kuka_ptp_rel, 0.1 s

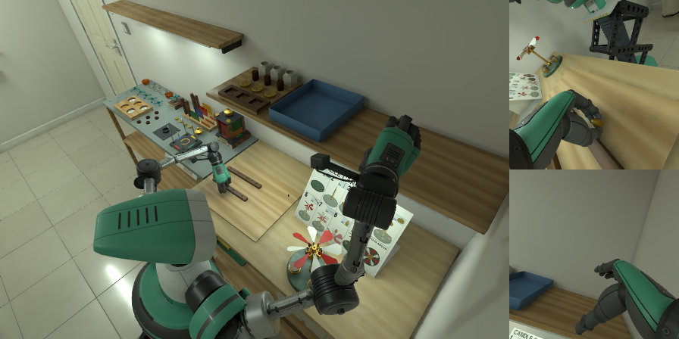R joints 123 32 -10 72 53 -100 21, 465 -302 711, 63 44 -64, 73 -5 68, 96, tips 15 -12 123, 21 106 124, 4 106 125, -13 107 122, -28 104 102. L joints 97 73 -102 76 128 -90 -111, 438 412 29, 0 0 -100, 34 94 0, 11, tips 15 -33 124, 24 -58 126, 7 -59 125, -10 -40 61, -21 -39 55. Torso joints 225. Base. Camera -23 -514 1133, 43 58 -70, 75 -66 -9

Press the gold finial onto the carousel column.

L: PTP_REL {A1 0.65, A2 0.41, A3 0.53, A4 0.53, A5 -0.17, A6 -0.84, A7 0.77}
L: GRIP(0.0)
L: SET_ring({ring_x 0.1, ring_y 0.1, ring_z -0.9})
L: SET_little({little_x -0.6, little_y -0.1, little_z -1.4})
